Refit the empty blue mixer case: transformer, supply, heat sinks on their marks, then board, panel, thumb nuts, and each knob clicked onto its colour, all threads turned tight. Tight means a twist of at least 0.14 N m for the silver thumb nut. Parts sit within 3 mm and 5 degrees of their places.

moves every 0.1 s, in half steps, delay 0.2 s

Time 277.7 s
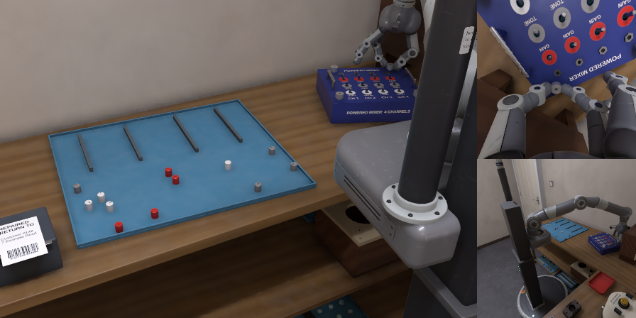C533 R620660636496600502411495544016t500479676i530594676m500519678r470607671e605562542

hold
Rt500498500i500504498r500502499
Ri500512494r500507495
Ri500516491m500501500r500512491
Ri500520488
R500496500499494498500
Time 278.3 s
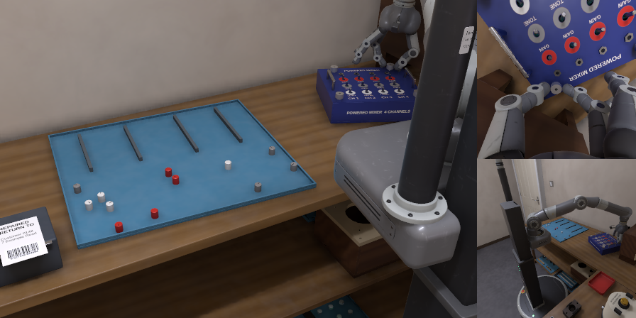C533 R620660636496600502411495544023t500476676i530598674m500522678r470609669e605562542

R500484500498456494500i500510494r500505496
R497474499499418491500t500503500i500509493m500498500r500508493
R497478499498402494500t500505500m500495500
R499490498498398497500t500505500
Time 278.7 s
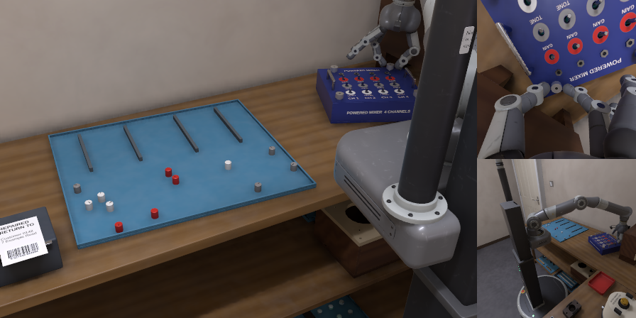C533 R620659636498600501405497531024t500475676i530619662m500522678r470618663e605562542

R500500500499398498500t500505500m500495500
R500500500500398500500t500501500m500498500r500502498
R500498500500418500500t500505498i500501499m500493497r500500499
R500500500500460500500t500502499i500503497m500498499r500502498
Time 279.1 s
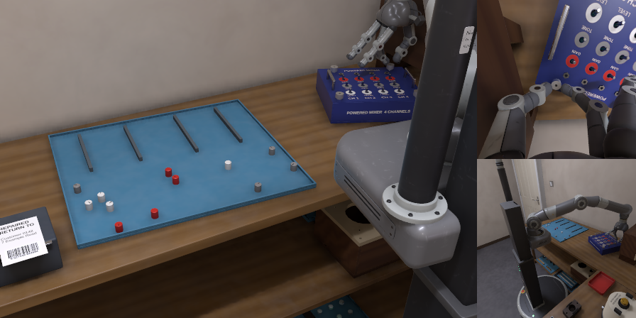C533 R620656636501600500411501455014t500480676i530622660m500518678r470623659e607561542

Rt500505498i500502499m500493497r500501499
Rt500508497i500498502m500489496r500498501
Rt500509497i500493505m500486495r500494505
R500502500t500497502i500504497m500506503r500506495
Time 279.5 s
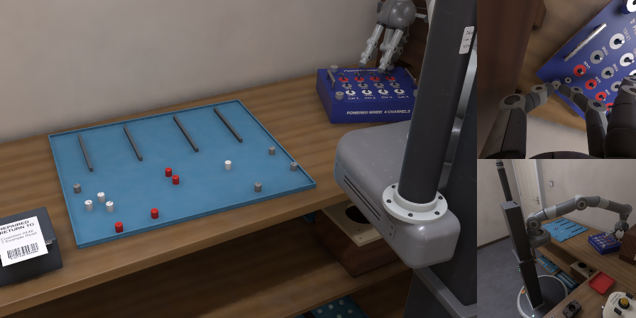C533 R620656636501600500434501425006t500483675i530621660m500513676r470620661e609561541

R500512500m500508504r500506495
R500516500500520500500
R500512500500560500500t500498501r500505496
R498514501500592500500m500505502
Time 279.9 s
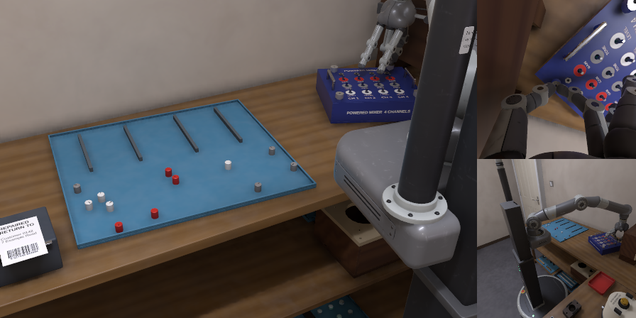C533 R620657636501600500433500426003t500485675i530622659m500511676r470620661e609562541

R500514500500602500500m500505503
R501512502500604500500m500506504e479506505
R501512502500604500500m500507504
R500512500500602500500m500508504
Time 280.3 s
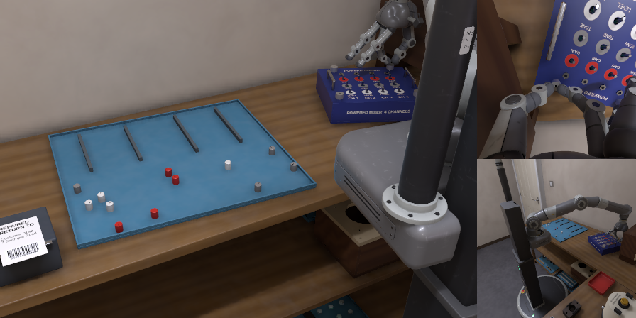C533 R620657636500600500403500477004t500483676i530624657m500511675r470624658e606562542

R500514500500604500500m500509505
R500514500498604501500
R500512500497604499500m500510505
R500512500497604499500m500511505
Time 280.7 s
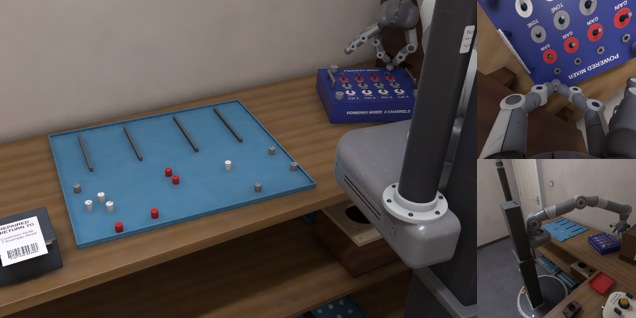C533 R620657636500600500415500553004t500483676i530624657m500511676r470625657e602562542

R500508500500562500500m500512505
R502500499500480500500m500513506
R500494500500420500500
R498496501500400500500m500508503
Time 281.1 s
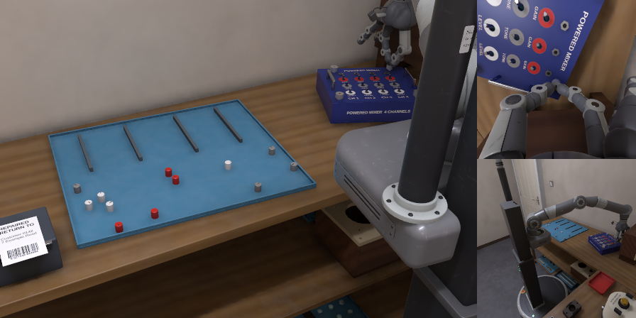C533 R620657636500600500466500594005t500483676i530624657m500511677r470625657e600563543

R499498498499396498500m500495497
R499500498499396498500m500493496
R500500500500398500500m500494497
R502500499500400500500m500497499
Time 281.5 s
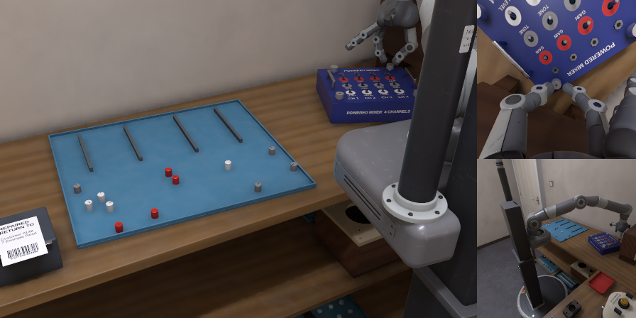C533 R620656636500600500414500551015t500483676i530624657m500521681r470625657e603562542

R501498497500398500500
R500504500500398500500
R500512500500398500500
R500516500500438500500
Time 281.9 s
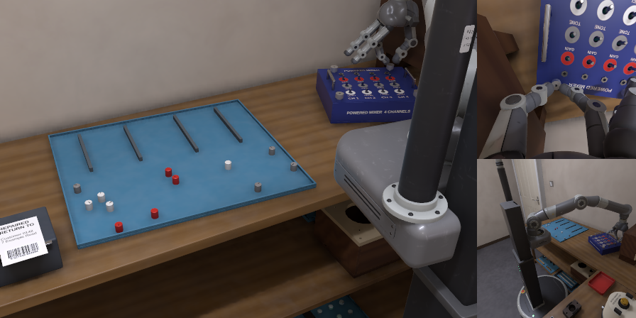C533 R620656636501600500403501474009t500483676i530624657m500515678r470625657e606561542

R500508500500522500500
R500508500500582500500
R498508501498602501500m500499500
R498506501498606501500
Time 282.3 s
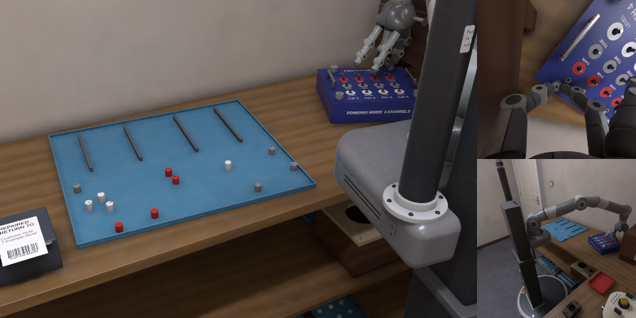C533 R620658636501600500419501441009t500483676i530624657m500515678r470625657e608562542

R498508501500606500500e476506504
R500508500500606500500
R500506500500606500500
R500506500500604500500m500498499
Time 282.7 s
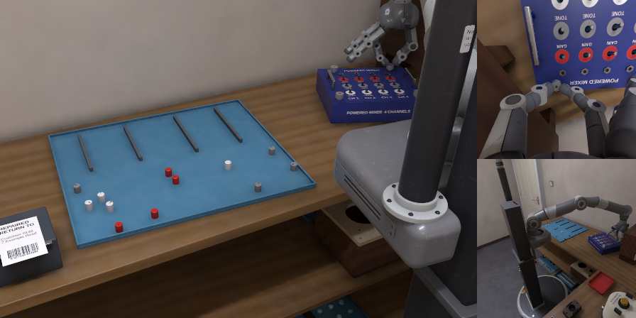C533 R620658636500600500401500515009t500483676i530624657m500515678r470625657e604563542

R500506500500604500500t500501500
R500506500500606500500
R500500500498566501500
R499492498498482501500m500498500
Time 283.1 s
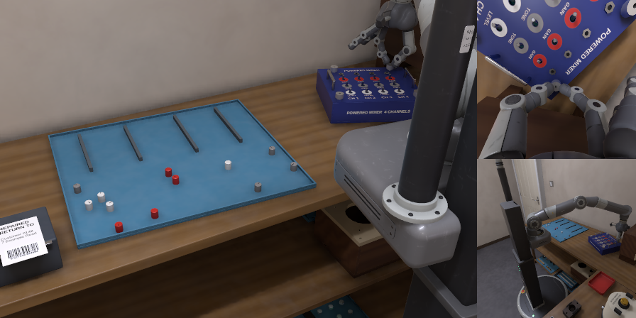C533 R620658636500600500441500581009t500483676i530624657m500515678r470625657e601564543

R499488498500420500500
R499490498500400500500
R500496500500398500500m500501500
R500502500500398500500m500501500
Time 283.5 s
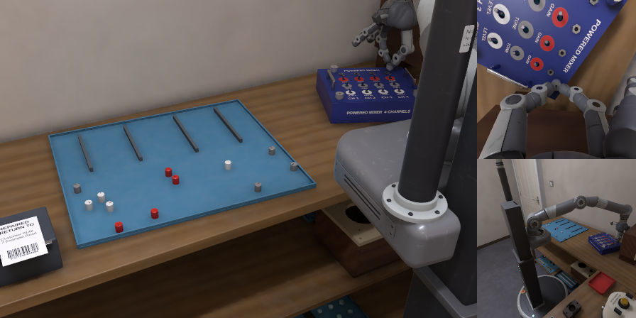C533 R620656636500600499440500580007t500483676i530624657m500514678r470625657e601563543

R500500500500398500500
R502498499500398500500
R500500500500398500500
R500506500500398500500
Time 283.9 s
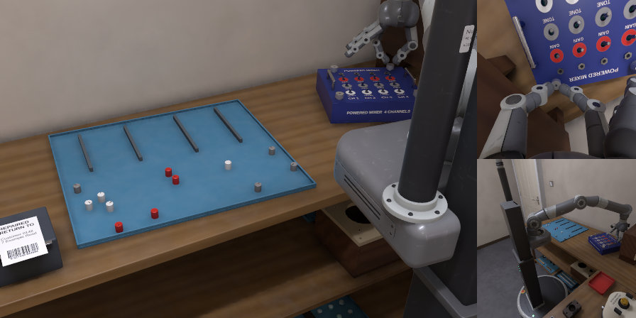C533 R620656636500600500401500513007t500484676i530624657m500514678r470625657e604562542

R499512498500398500500
R500514500500438500500
R500508500500522500500
R500508500500584500500t500499500
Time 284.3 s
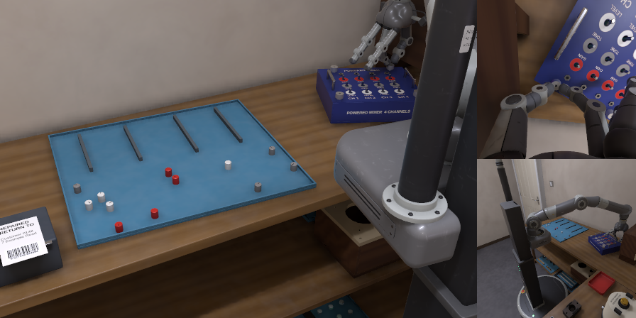C533 R620657636501600500421501438007t500484676i530624657m500514678r470625657e608562542

R498508501500602500500
R500508500498606501500
R500508500498606501500
R500508500500604500500
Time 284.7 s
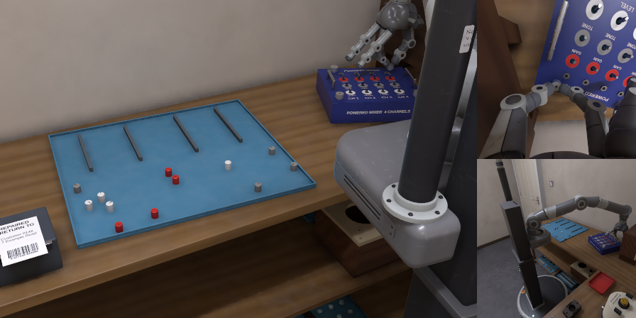C533 R620658636501600500403501475008t500484676i530624657m500515678r470625657e606562542

R500506500500606500500m500499501
R499506498500606500500e478504503
R499506498500604500500t500499501
R500506500500604500500m500499500
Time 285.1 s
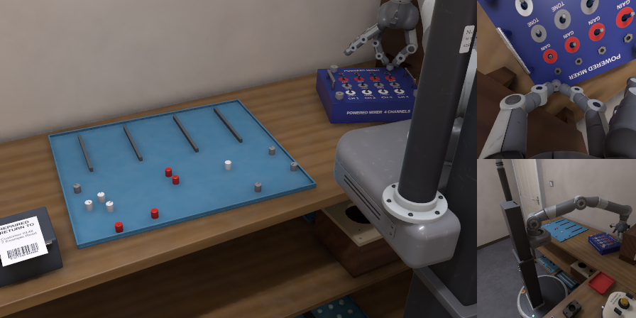C533 R620658636500600500415500552008t500483675i530624657m500515678r470625657e603563543

R502502499498566501500
R501494497498484501500
R499488498500422500500
R500490500500400500500
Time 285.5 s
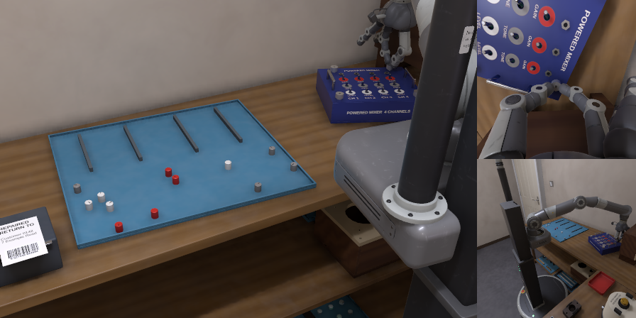C533 R620658636500600500466500594009t500483676i530624657m500515679r470625657e600564543

R500496500500396500500t500501500
R500502500500396500500
R499500498500398500500
R499500498500400500500
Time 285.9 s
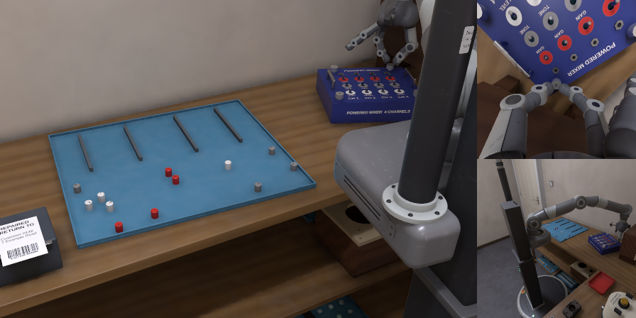C533 R620656636500600499414500550009t500482676i530624657m500514679r470625657e603563542

R500500500500398500500
R502504499500398500500
R500510500500398500500
R500514500500438500500
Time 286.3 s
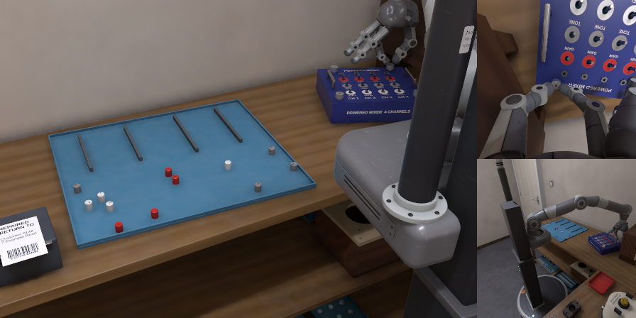C533 R620656636500600500404500474008t500483676i530624657m500514679r470625657e606562542

R500510500500522500500
R500510500500582500500
R498510501500602500500m500501500
R498510501500606500500t500500499
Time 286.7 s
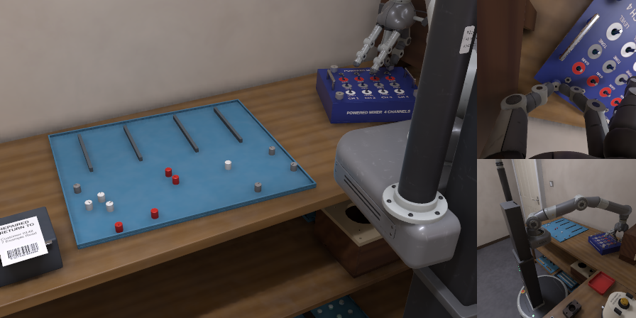C533 R620657636501600500419500441008t500483676i530624657m500514678r470625657e608562542

R500508500500606500500
R500508500498606501500
R500508500498606501500e479512505
R500506500500604500500m500499500
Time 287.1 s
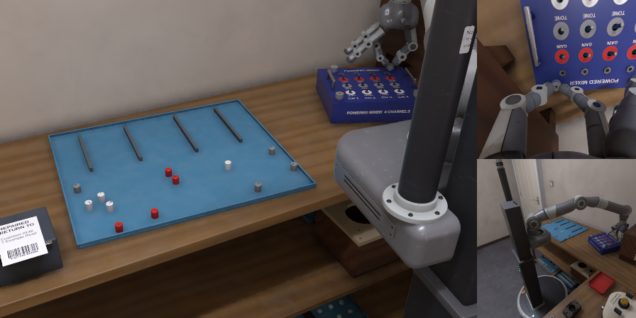C533 R620658636500600500401500515009t500483676i530624657m500515678r470625657e605562542

R500506500500604500500t500502499i500499501m500495498r500499501
R500504500500606500500t500504499i500495504m500492497r500496504
R500504500500586500500i500493506r500495505
R499504498500544500500i500492506r500495504
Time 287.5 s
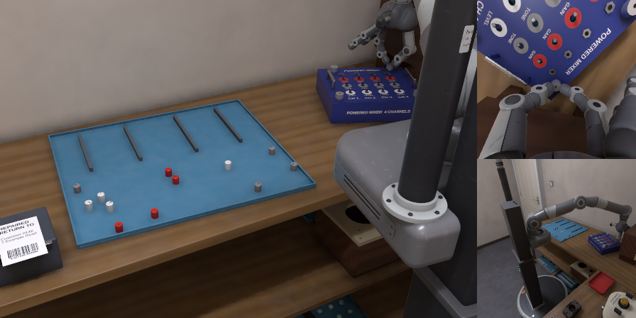C533 R620658636500600500441500581008t500483675i530624657m500515678r470625657e601564543

Ri500493505r500497503
Ri500495504r500497502
Rt500503499i500495504m500493498r500495504
R499502498498482501500t500504498i500494504m500492497r500494504
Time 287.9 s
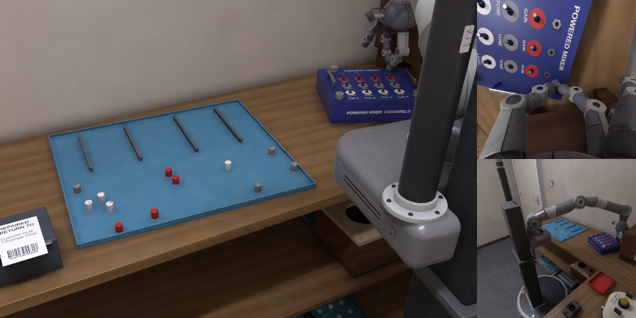C533 R620658636500600500477500597005t500485675i530616664m500513677r470619662e599564543

R499496498498440501500t500505498i500494504m500491497r500493505
R499492498500410500500i500493504r500492505
R499492498500400500500t500502500i500492505m500493498r500492505
R501494497500398500500t500495503i500516489m500504502r500514489
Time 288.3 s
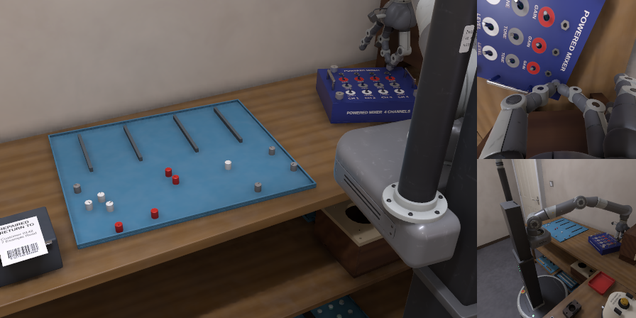C533 R620657637500600500456500590001t500487674i530609669m500512677r470612667e600564543

R502500499500398500500i500516489m500506502r500516489
R500500500500426500500t500496502i500515489r500515488
R499500498500470500500i500508494
R499500498500494500500t500499500
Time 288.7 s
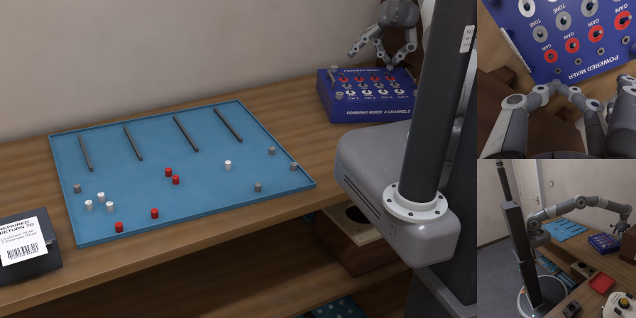C533 R620656636500600500406500533004t500485675i530617663m500512678r470619662e604562542

Rr500505496
Rr500505496
R500500500500492500500
R500498500500474500500
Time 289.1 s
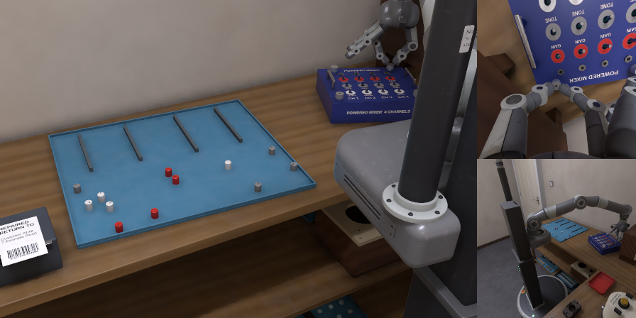C533 R620657636500600500402500519008t500484676i530624658m500515678r470620661e604562542

R500498500500450500500
R500498500500424500500
R500502500500406500500
R500510500500398500500
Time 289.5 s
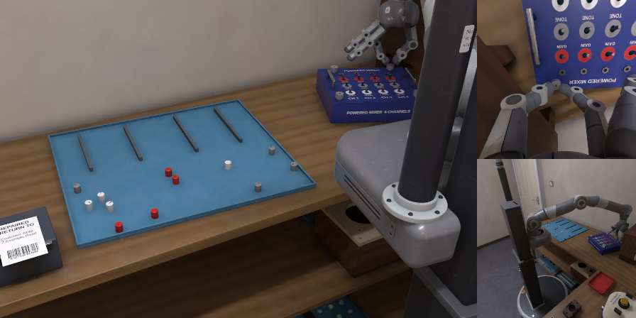C533 R620656636500600500400500498008t500484676i530624658m500515678r470625657e605562542

R500516500500412500500
R501512502500486500500
R500510500500564500500
R498510501500598500500
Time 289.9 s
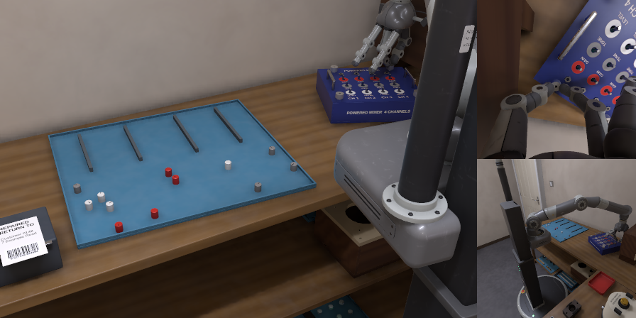C533 R620658636500600500426500433008t500484676i530624658m500515678r470625657e608562542

R498510501500604500500m500499500
R500510500500606500500t500498500
R499508498498606501500
R500508500498606501500t500498501
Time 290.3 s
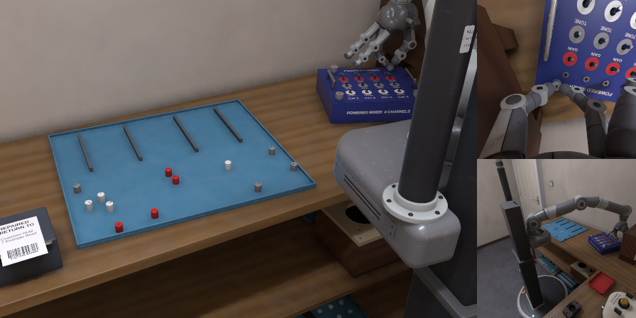C533 R620658636500600500401500487008t500484675i530624658m500515678r470625657e606563542

R500510500500604500500m500499500
R499508498500604500500
R501508497500606500500
R500506500500592500500m500498500
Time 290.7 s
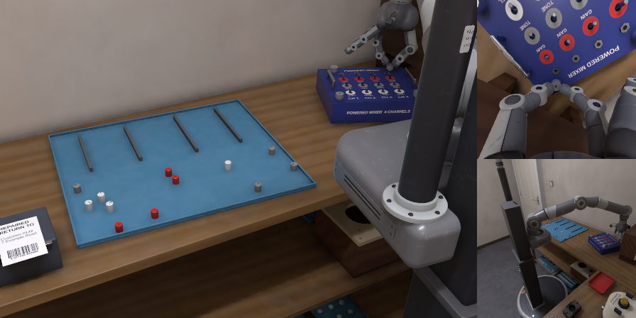C533 R620658637500600500421500562009t500483675i530624658m500515678r470625657e603563543

R499498498498518501500t500499501
R499490498498438501500
R499490498500404500500t500500501
R499494498500398500500t500501500m500500501
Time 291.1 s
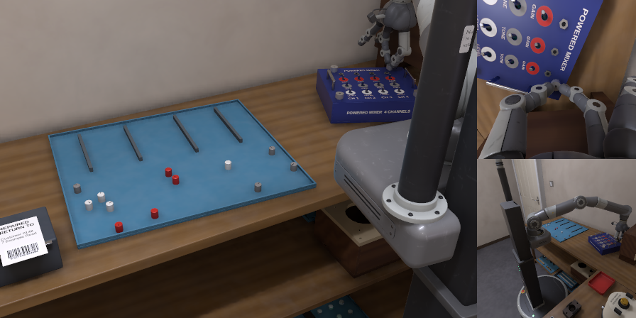C533 R620658636500600500462500592009t500483676i530624658m500515678r470625657e601564543

R499500498500398500500m500501500
R501500502500398500500
R500498500500398500500
R500500500500398500500
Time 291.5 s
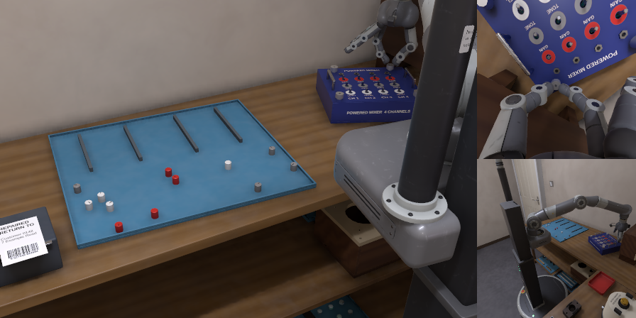C533 R620657636500600500408500540008t500483677i530624658m500514679r470625657e604562542

R500502500500398500500
R500510500500398500500
R502514499500414500500e507508503
R500512500500486500500
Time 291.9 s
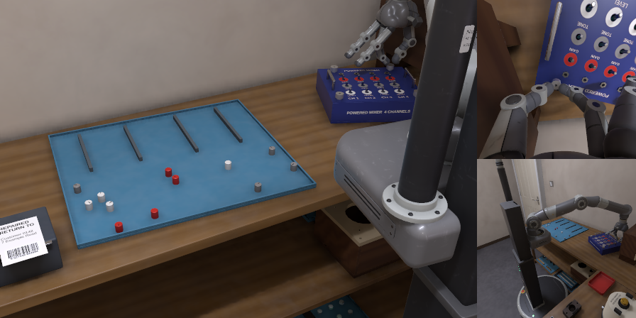C533 R620657636500600500407500462008t500483676i530624658m500514678r470625657e608561542

R500512500500564500500
R498510501498600501500
R500510500498606501500t500501499
R500510500500606500500
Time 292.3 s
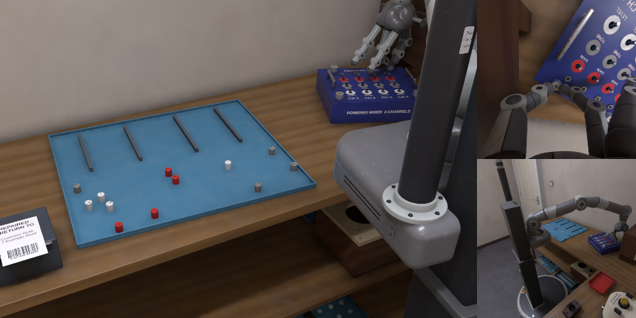C533 R620658636500600501413500450008t500483676i530624658m500514677r470625657e607562542

R499510498500606500500m500500501
R500510500498604501500
R500508500498604501500
R499508498499606498500
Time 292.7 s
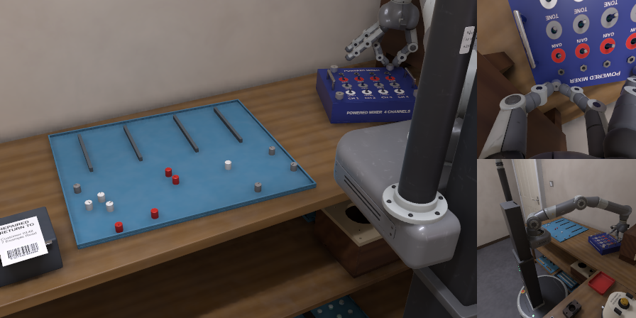C533 R620658636500600501404500527008t500483676i530624658m500514678r470625657e604563542

R499508498499606498500t500501500
R499506498500590500500
R499498498498516501500
R499490498498438501500
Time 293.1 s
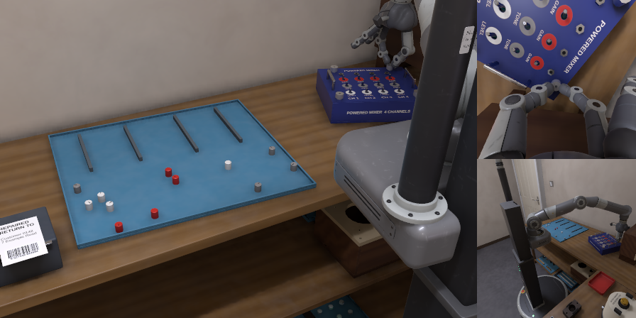C533 R620658636500600500452500588008t500483676i530624658m500515678r470625657e601564543

R500492500500404500500
R500494500500398500500
R497500499500398500500
R500500500500398500500
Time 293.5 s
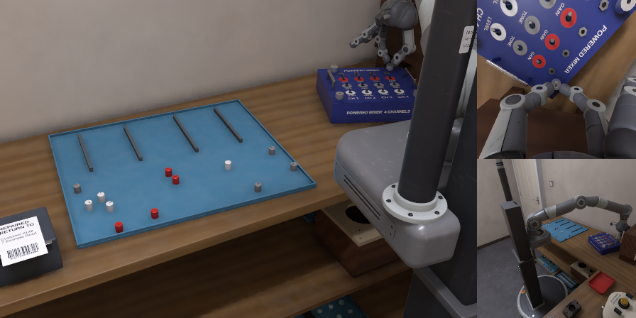C533 R620657636500600500431500572008t500484676i530624658m500515679r470625657e602563542

R499498498500398500500
R500498500500398500500
R500502500500398500500
R500510500500400500500
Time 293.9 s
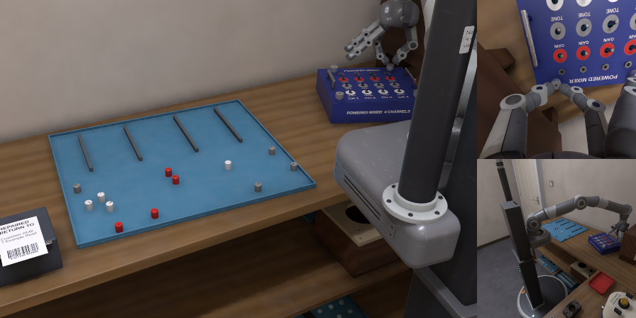C533 R620656636500600500400500501008t500484676i530624658m500515679r470625657e606562542

R502514499500414500500
R500512500500486500500
R500512500500564500500t500499501
R500512500498598501500
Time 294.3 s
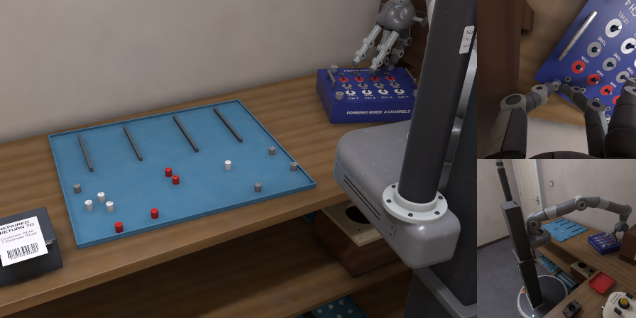C533 R620658636500600500426500433008t500484675i530624658m500515678r470625657e609562541

R500510500498606501500e477508506
R500510500500606500500
R499510498500606500500m500499499
R501510497498606501500
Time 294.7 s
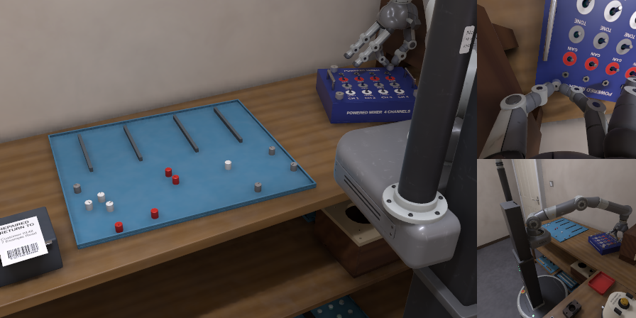C533 R620658636500600500401500487008t500484676i530624658m500515678r470625657e606563542

R499510498498604501500
R499510498498604501500
R499508498500606500500
R497506499500592500500m500498500
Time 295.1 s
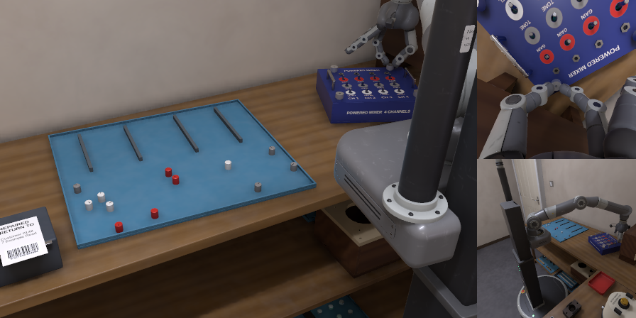C533 R620658637500600500421500562009t500484676i530624658m500515678r470625657e602563543

R497498499498518501500
R497492499498438501500
R499492498500404500500t500499500
R499494498501398502500
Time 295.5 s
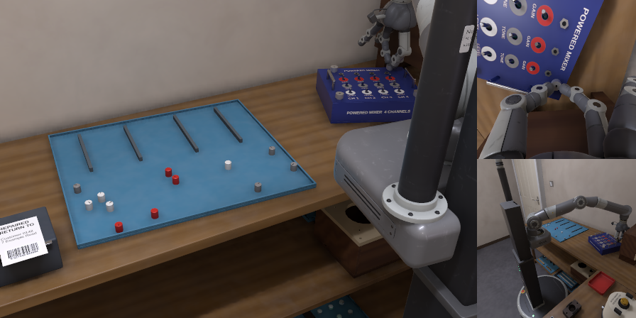C533 R620658636500600500462500592009t500483676i530624658m500515678r470625657e600564543

R499498498500398500500t500500499
R502500499500398500500m500501500
R500500500500398500500t500501500
R500498500500398500500
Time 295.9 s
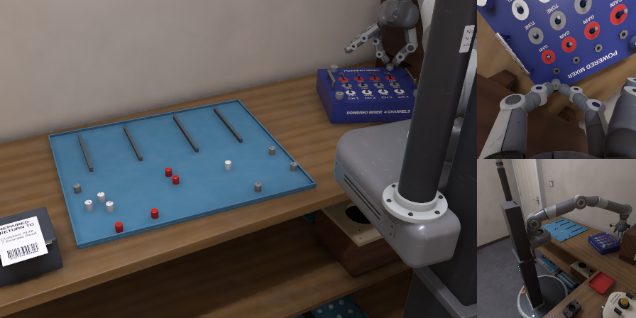C533 R620657636500600500408500540008t500483676i530624658m500514678r470625657e604562542

R500502500500398500500
R500508500500398500500
R502514499500412500500
R500512500500486500500
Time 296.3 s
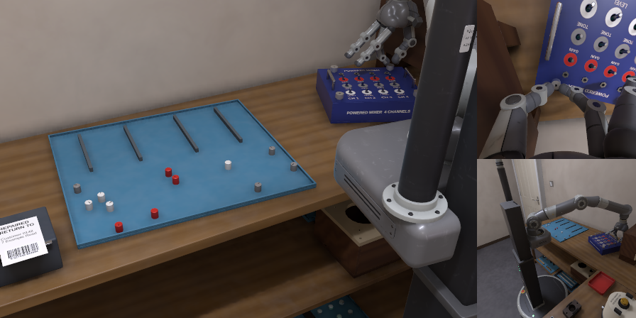C533 R620657636500600500407500462008t500483676i530624658m500515678r470625657e607562542

R500512500500564500500
R500512500500600500500
R500510500498606501500
R500510500498606501500
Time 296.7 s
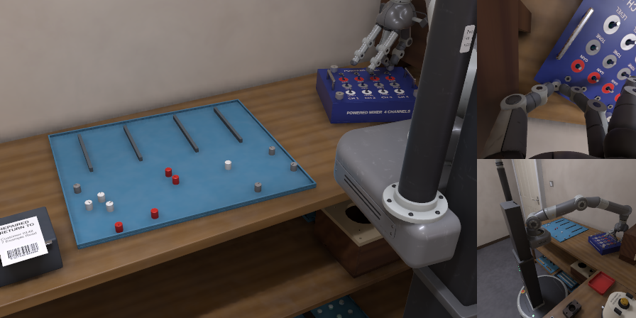C533 R620658636500600501414500450008t500483676i530624658m500515677r470625657e608562542

R500510500500606500500m500499501
R499510498500606500500
R499510498498604501500
R500512500498604501500m500500501
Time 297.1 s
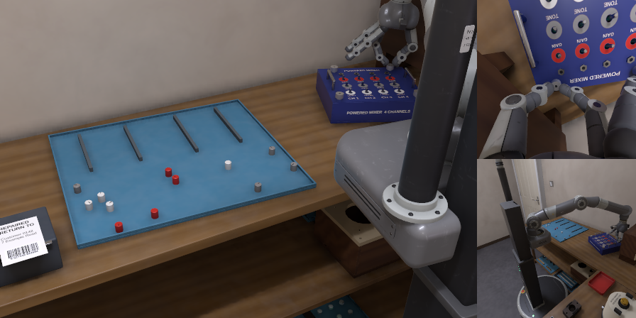C533 R620658636500600501404500527008t500483676i530624658m500515677r470625657e605563542

R500510500500606500500e475508505
R499508498499598498500
R499510498497560499500
R499510498498522501500
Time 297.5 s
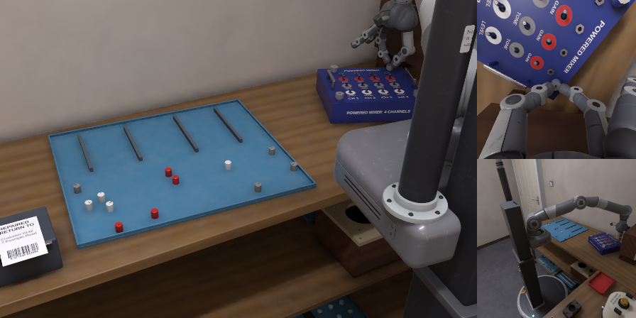C533 R620658637500600501452499588008t500483676i530624658m500514678r470625657e601563543

hold
hold
R499500498500458500500
R499492498500414500500m500501501
